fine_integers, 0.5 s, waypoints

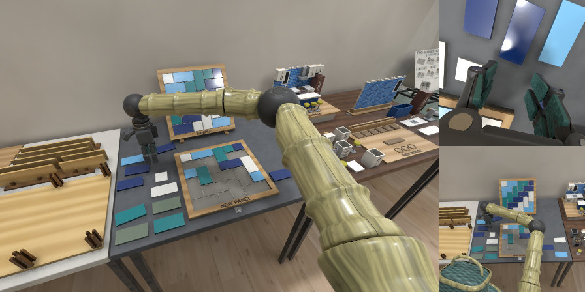R 811 135 64, -1 -1 -100, 99 11 -1, 56. Base. Camera 134 -18 623, 76 -16 -63, -21 -98 0
81147,13542,6409,-20880,-23405,188,5639,0,0,0

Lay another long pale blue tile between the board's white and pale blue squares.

86181,21543,4732,-20950,-23485,-21,5639,2,0,2
